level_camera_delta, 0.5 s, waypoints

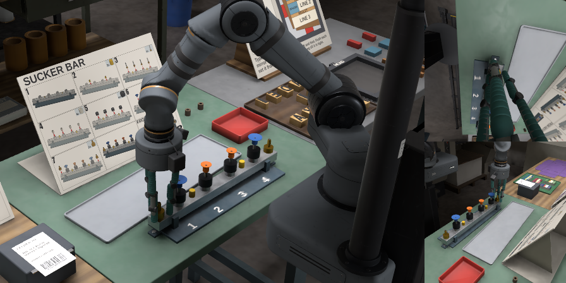R -72 984 1272, 1 100 0, -98 1 -20, 34. Camera 1046, 3 53 85, 100 -5 0

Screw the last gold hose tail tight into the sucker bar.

R501500500500416500500
